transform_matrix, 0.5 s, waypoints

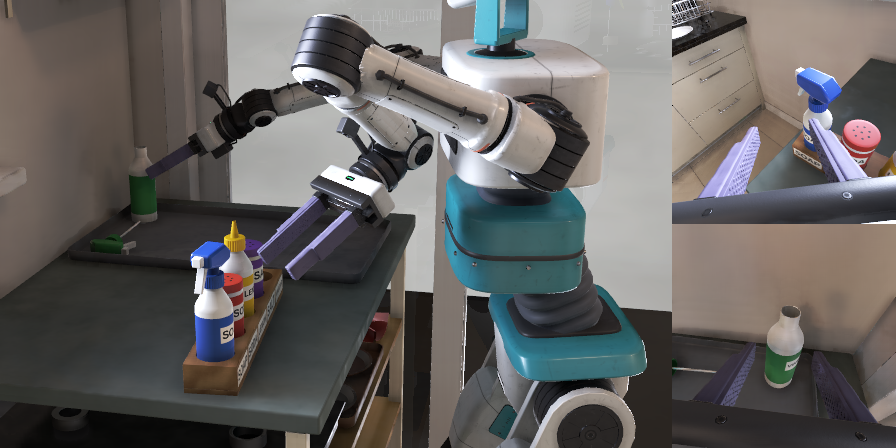R 670 -571 125, 82 -22 -53, -26 -96 0, 74. L 396 184 192, 71 46 -53, 55 -84 0, 65. Base. Camera 354 1566 701, -2 -95 -31, -100 2 0
right matrix: 0.507 -0.265 0.820 0.670 -0.140 -0.964 -0.225 -0.571 0.850 -0.001 -0.526 0.125; gripper: 0.074
left matrix: 0.438 0.549 0.712 0.396 0.293 -0.836 0.464 0.184 0.850 0.005 -0.527 0.192; gripper: 0.065
base: 0.000 0.000 0.000

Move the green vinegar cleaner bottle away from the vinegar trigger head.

right matrix: 0.508 -0.271 0.817 0.718 -0.144 -0.963 -0.230 -0.584 0.849 -0.001 -0.528 0.094
left matrix: 0.439 0.549 0.712 0.397 0.291 -0.836 0.465 0.184 0.850 0.003 -0.527 0.192
